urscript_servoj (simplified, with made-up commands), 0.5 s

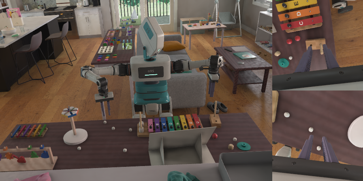R joints 115 65 -108 103 -79 92 26, 440 -350 889, 0 0 -100, 19 -98 0, 29. L joints 125 73 -101 98 105 -110 -66, 400 420 986, 0 -3 -100, -100 4 0, 35. Torso joints 249. Base. Camera 1961 -49 1830, -89 -4 -45, -1 100 -7
right: servoj([2.0044, 1.1310, -1.8811, 1.7986, -1.3774, 1.6109, 0.4487])
right: rq_move(197)
left: servoj([2.1836, 1.2803, -1.7622, 1.7104, 1.8301, -1.9222, -1.1497])
left: rq_move(184)
set_torso([0.249])
set_base([0.000, 0.000, 0.0000])

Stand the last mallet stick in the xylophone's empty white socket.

right: servoj([2.0047, 1.1305, -1.8813, 1.7992, -1.3780, 1.6113, 0.4496])
left: servoj([2.1198, 1.3947, -1.7787, 1.7256, 1.7217, -1.8829, -1.2707])
